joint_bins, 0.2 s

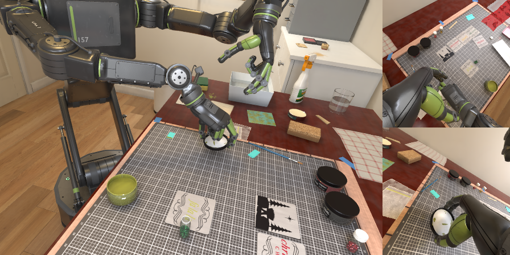R joints 79 -11 -89 54 -119 47 -141, 559 223 57, -1 16 -99, 81 59 9, 68, tips 15 5 124, 24 88 125, 6 88 125, -10 41 58, -21 41 52. L joints 86 39 -52 68 83 -98 63, 582 228 269, -26 -63 -73, -80 -28 52, 88, tips 15 4 124, 24 -99 125, 6 -98 125, -10 -40 66, -21 -39 59. Torso joints 324. Camera 1027 -185 479, -70 47 -54, 50 86 10

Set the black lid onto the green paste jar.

122 164 138 171 119 110 153 143 128 128 128 128 128 128 128 128 128 128 128 128 128 128 128 119 126 133 132 135 132 151 232 128 128 128 128 128 128 128 128 128 128 128 128 128 128 128 128
